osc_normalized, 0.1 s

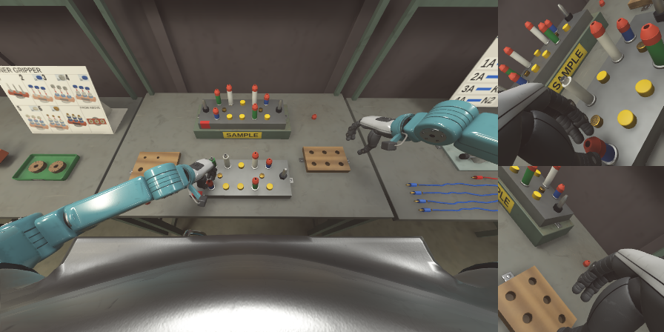R 438 -358 193, 0 0 -100, 98 20 0, 45, tips 15 17 124, 24 76 125, 7 76 125. L 348 145 95, 0 2 -100, -94 35 1, 21, tips 15 -28 124, 24 -63 125, 6 -64 125. Base. Head 0 60. Camera 97 0 635, 50 0 -87, 0 -100 0

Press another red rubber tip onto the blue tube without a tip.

[0.000, 0.000, 0.000, 0.000, 0.000, 0.000, 0.06, 0.000, 0.000, 0.000, 0.000, 0.000, 0.000, 0.000, 0.000, 0.000, -0.008, 0.050, 0.058, 0.000, -0.005, 0.077, 0.10, 0.000, 0.034, 0.000, 0.006, -0.033, 0.000, 0.000, -0.040, 0.000, 0.000, 0.000, 0.000, 0.000, 0.000]
